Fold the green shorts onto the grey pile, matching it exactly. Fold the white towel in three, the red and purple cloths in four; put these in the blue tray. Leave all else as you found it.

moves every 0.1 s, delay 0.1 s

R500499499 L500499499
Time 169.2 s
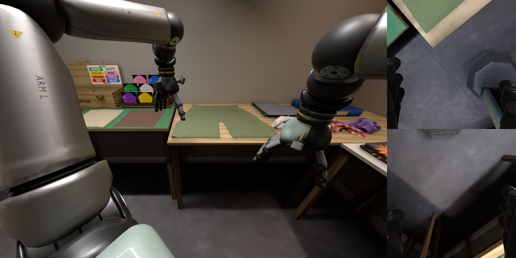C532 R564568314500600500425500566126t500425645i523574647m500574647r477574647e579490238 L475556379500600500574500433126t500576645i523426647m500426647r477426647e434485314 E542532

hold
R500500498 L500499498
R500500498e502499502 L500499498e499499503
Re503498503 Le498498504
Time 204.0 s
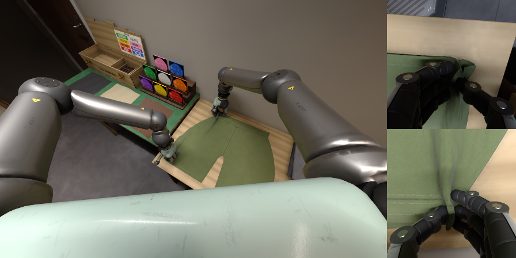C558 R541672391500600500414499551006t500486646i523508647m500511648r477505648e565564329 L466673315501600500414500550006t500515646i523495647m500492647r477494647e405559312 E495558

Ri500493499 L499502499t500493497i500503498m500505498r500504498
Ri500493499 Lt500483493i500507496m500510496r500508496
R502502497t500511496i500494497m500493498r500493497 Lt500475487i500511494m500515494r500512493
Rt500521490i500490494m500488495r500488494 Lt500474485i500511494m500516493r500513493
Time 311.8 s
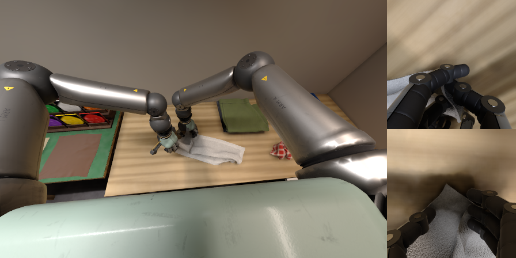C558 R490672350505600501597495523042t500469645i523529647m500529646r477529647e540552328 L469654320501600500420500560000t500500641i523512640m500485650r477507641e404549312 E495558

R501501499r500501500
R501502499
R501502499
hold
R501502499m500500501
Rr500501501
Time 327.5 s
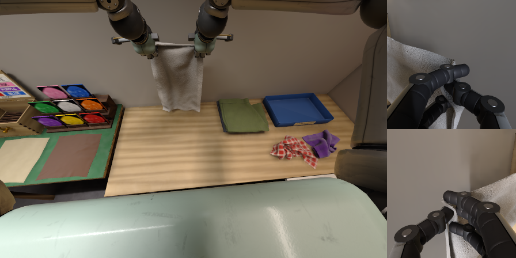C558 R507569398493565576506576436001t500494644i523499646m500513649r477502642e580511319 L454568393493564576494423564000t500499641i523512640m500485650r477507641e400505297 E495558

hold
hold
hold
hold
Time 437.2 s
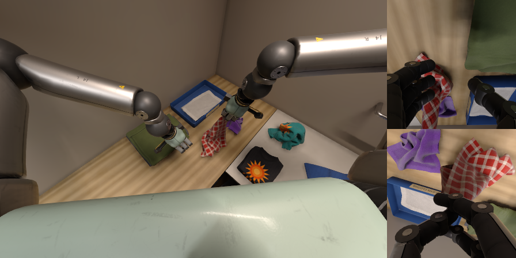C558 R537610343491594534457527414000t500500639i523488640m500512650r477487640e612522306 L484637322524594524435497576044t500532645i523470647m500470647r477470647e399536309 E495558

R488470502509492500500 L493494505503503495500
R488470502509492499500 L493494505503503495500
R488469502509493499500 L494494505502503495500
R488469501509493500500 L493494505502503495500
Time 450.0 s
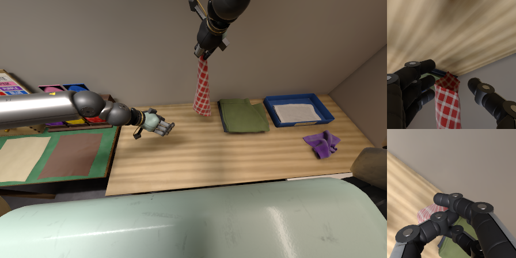C558 R508561376484576562568463563000t500501639i523488640m500512650r477487640e588495306 L465627340547579539436500577044t500532645i523470647m500470647r477470647e367544280 E495558

hold
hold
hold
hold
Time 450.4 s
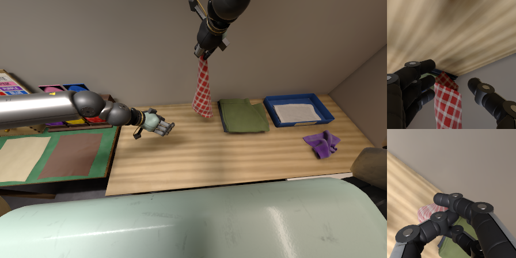C558 R508561376484576562568463563000t500501639i523488640m500512650r477487640e588495306 L465627340547579539436500577044t500532645i523470647m500470647r477470647e367544280 E495558

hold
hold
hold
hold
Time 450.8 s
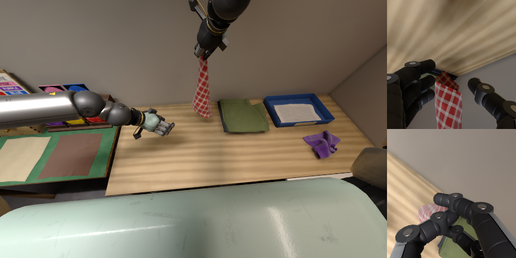C558 R508561376484576562568463563000t500501639i523488640m500512650r477487640e588495306 L465627340547579539436500577044t500532645i523470647m500470647r477470647e367544280 E495558

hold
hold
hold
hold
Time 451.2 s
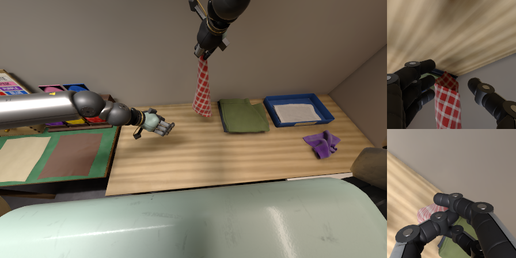C558 R508561376484576562568463563000t500501639i523488640m500512650r477487640e588495306 L465627340547579539436500577044t500532645i523470647m500470647r477470647e367544280 E495558

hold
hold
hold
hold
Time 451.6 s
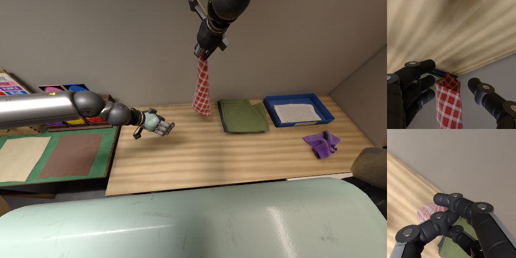C558 R508561376484576562568463563000t500501639i523488640m500512650r477487640e588495306 L465627340547579539436500577044t500532645i523470647m500470647r477470647e367544280 E495558

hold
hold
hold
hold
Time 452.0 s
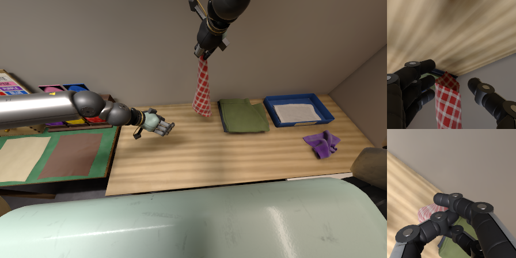C558 R508561376484576562568463563000t500501639i523488640m500512650r477487640e588495306 L465627340547579539436500577044t500532645i523470647m500470647r477470647e367544280 E495558

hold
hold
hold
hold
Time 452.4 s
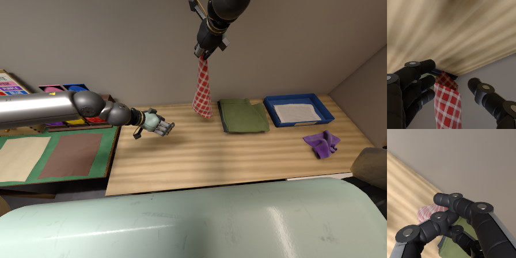C558 R508561376484576562568463563000t500501639i523488640m500512650r477487640e588495306 L465627340547579539436500577044t500532645i523470647m500470647r477470647e367544280 E495558

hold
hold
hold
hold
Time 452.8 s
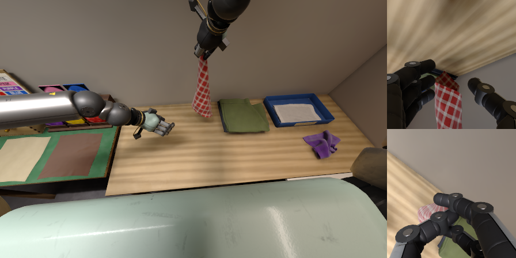C558 R508561376484576562568463563000t500501639i523488640m500512650r477487640e588495306 L465627340547579539436500577044t500532645i523470647m500470647r477470647e367544280 E495558

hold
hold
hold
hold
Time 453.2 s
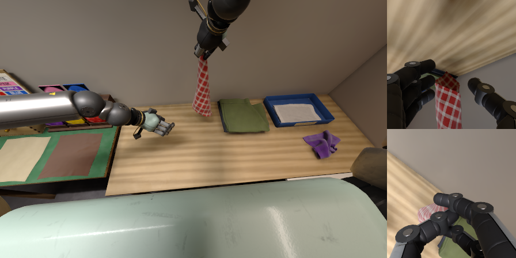C558 R508561376484576562568463563000t500501639i523488640m500512650r477487640e588495306 L465627340547579539436500577044t500532645i523470647m500470647r477470647e367544280 E495558

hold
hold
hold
R499499500499505505500 L503500499501498499500t500499500i500501500m500501500r500501500
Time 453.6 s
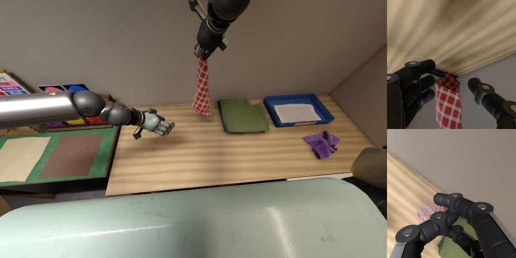C558 R508561376484576562568463563000t500501639i523488640m500512650r477487640e588495306 L465627340547579539436500577044t500532645i523470647m500470647r477470647e367544280 E495558

R498499502498511509500 L505500500501496498500t500495499i500503499m500503499r500502499
R497499503497513511500 L505500500501495498500t500498500i500502500m500502500r500501500
R496499502497513511500 L505500500501495498500t500497500i500502500m500502500r500502500
R497500502498513511500 L506501499502495498500t500501500i500501500m500500501
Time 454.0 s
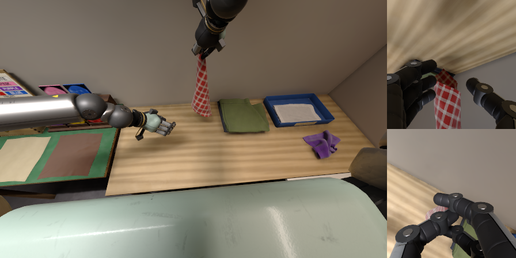C558 R506561377483577562583477551000t500501639i523488640m500512650r477487640e587496308 L467628340547577544431501572039t500529645i523472647m500472647r477471646e368546281 E495558

R497500502498513511500 L506500499502495498500t500501500i500500499m500499500r500501500
R497499502497513511500 L506500500501495498500t500501500i500499500m500500499
R497499502497513511500 L506500500501495497500i500499500m500500499
R497500502498513511500 L505500500501495497500
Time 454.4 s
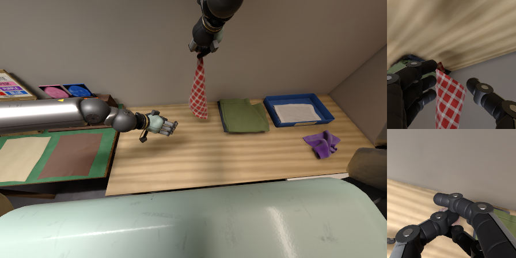C558 R504561379483576562594493534000t500501639i523488640m500512650r477487640e586498310 L469628341546574549426503567040t500530645i523472646m500472646r477472646e368548282 E495558

R497499502498513511500 L505500500501495498500
R496498502498513511500 L506501500501495498500
R496499502498513511500 L506501500502495498500
R497500502497513511500 L505500500502496498500e503503504
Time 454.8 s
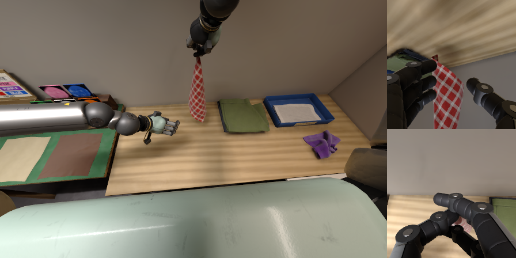C558 R503561380482576563598510515000t500501639i523488640m500512650r477487640e584500311 L471629341545572553421504561040t500530645i523472646m500472646r477472646e369550284 E495558

R497499502497513511500 L505500500501495498500e504502506
R497499502498513511500 L505500500501495498500e504504505
R497499502498513511500 L506500500501495497500e503506504
R497499502498513511500t500512493 L506501500502495497500e503507504
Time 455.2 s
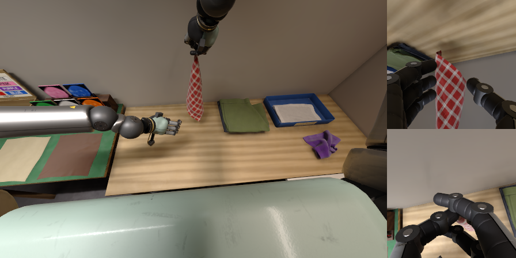C558 R501561382482575563596527495000t500501639i523488640m500512650r477487640e583501313 L473629342543569558417506555040t500530645i523472646m500472646r477472646e371551285 E495558

R496499502498513511500 L505501500502495498500
R496499502497513511500e494501503 L505500500501495498500
R497499502497513511500t500512493 L505500500501495498500
R497499502498513511500m500473488 L506500500501495498500
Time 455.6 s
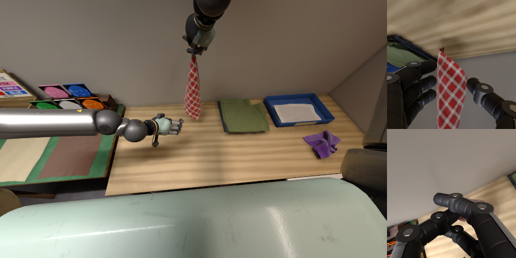C558 R499561383483575564587541475000t500501639i523488640m500512651r477487640e581502314 L475629342541567562413508549040t500530645i523472646m500472646r477472646e373554287 E495558

R497499502498513511500 L506501500501496498500
R497499502498513511500t500513492 L506500500502496498500
R497500502497513511500 L505500500502495498500
R496499502497513511500 L505500500501495497500
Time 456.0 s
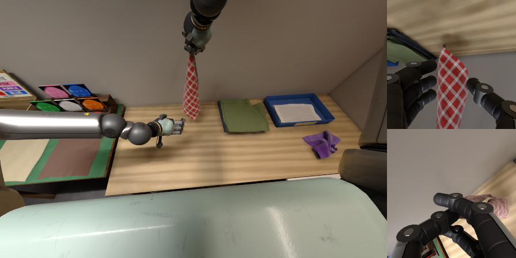C558 R497561385483575564573554457000t500502639i523488640m500513651r477487640e579504316 L477630343538564566410510543040t500530645i523472646m500472646r477472646e375557289 E495558

R496499502498513511500 L505501500502495498500
R496499501498512512500 L506500501502495498500
R497499501498512512500 L506500501502496498500
R498499502498513512500 L506500502502496498500
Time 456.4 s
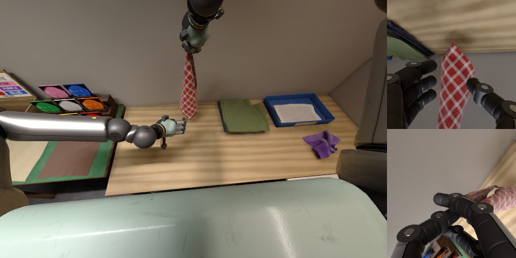C558 R495561386482574565553563443000t500502639i523488640m500513651r477487640e578506317 L479630344536562570408512536040t500530645i523472646m500472646r477472646e377560291 E495558

R497499502498513511500 L506501501502495498500
R497499502497512511500 L505500501502495498500
R497499501497512511500 L505500501502496498500
R497499501498513512500e496502502 L506500501502496498500
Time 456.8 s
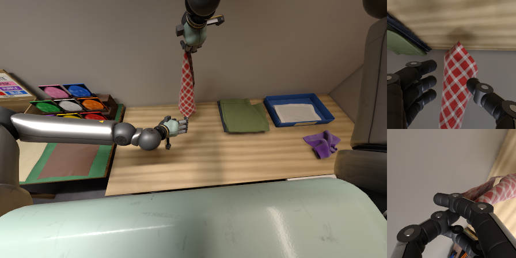C558 R494561387482574565530567432000t500502639i523488640m500513651r477487640e576507318 L482631345533559574406514530040t500530645i523472646m500472646r477472646e379564293 E495558

R496499502498513512500m500472487e495497500 L506501501502495498500
R496499502498512512500e495495498 L505501500502495499500
R497498501498512512500e495498500 L505501500502495499500
R497498501498512511500 L505500501503496498500
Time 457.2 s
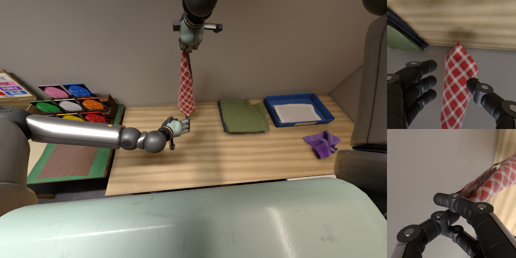C558 R492561389481573566504568427000t500502639i523488640m500513651r477487640e575506318 L484631346528556578404515524040t500530645i523472646m500472646r477472646e383567296 E495558

R497499502497513511500 L506500502503496498500
R497500502497513512500 L506501502502495498500
R496499502498513512500 L506501501502495498500
R496499501498512511500 L505500500502496498500
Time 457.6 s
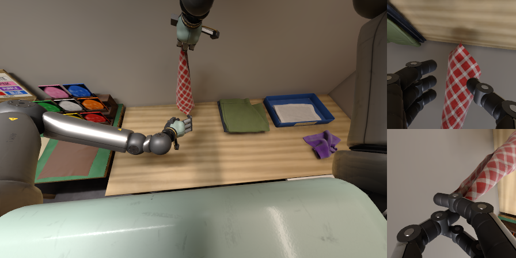C558 R490561390481572567478563425000t500502639i523488640m500513651r477487640e573508319 L486632347525553581403518518040t500530645i523472646m500472646r477472646e390566302 E495558

R496499501498512512500 L505500500502496498500
R497499501498512512500 L505501500502495498500
R497499502498513511500e494498500 L505501500502495499500
R497499502497513511500e492493498 L505501501502495499500
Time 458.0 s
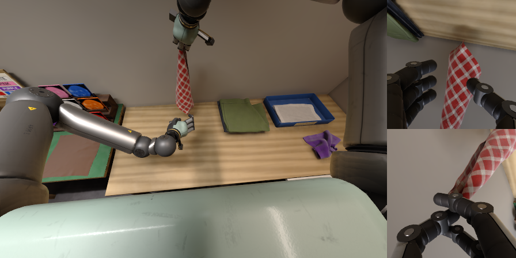C558 R488561391482572567454554430000t500502639i523488640m500513651r477487640e571509320 L488632348521550584403520512040t500530645i523472646m500472646r477472646e400561309 E495558

R496498501497512512500 L505501500502495498500
R496498501498512512500 L505501500502495498500
R497499502498512511500 L505501500502496498500
R498499501499507507500 L503500499501497499500
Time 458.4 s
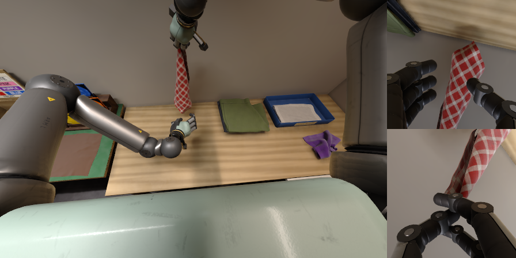C558 R487561393482571568433542438000t500502639i523488640m500513651r477487640e569509321 L490633349516547587403523506040t500530645i523472646m500472646r477472646e412557315 E495558

R499499499500502502500
R500499498
L500499498
hold
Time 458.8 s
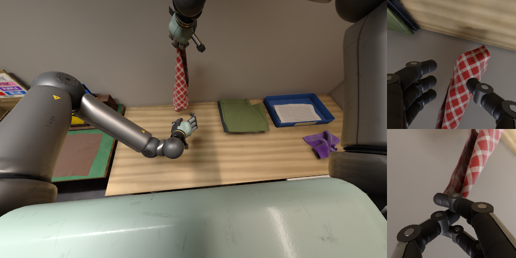C558 R486561393482571568431540439000t500502639i523488640m500513651r477487640e569509321 L490633349515547587403523505040t500530645i523472646m500472646r477472646e413557315 E495558

hold
hold
hold
Rt500513492
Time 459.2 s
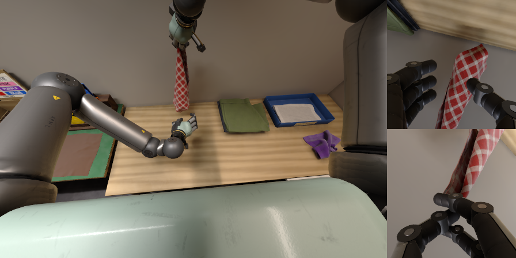C558 R486561393482571568432540439000t500502639i523488640m500513651r477487640e569509321 L490633349515547587403523505040t500530645i523472646m500472646r477472646e413557315 E495558

hold
hold
hold
hold
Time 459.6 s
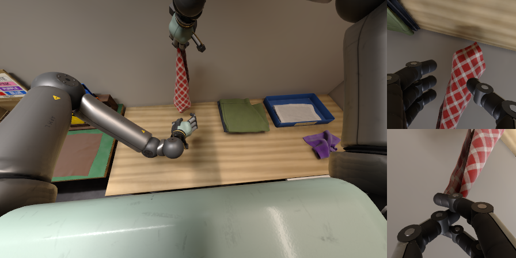C558 R486561393482571568432540439000t500502639i523488640m500513651r477487640e569509321 L490633349515547587403523505040t500530645i523472646m500472646r477472646e413557315 E495558

hold
hold
hold
hold
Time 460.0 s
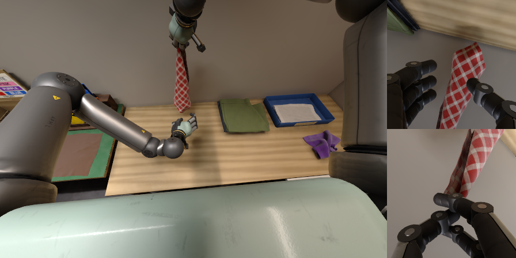C558 R486561393482571568432540439000t500502639i523488640m500513651r477487640e569509321 L490633349515547587403523505040t500530645i523472646m500472646r477472646e413557315 E495558

hold
hold
hold
hold
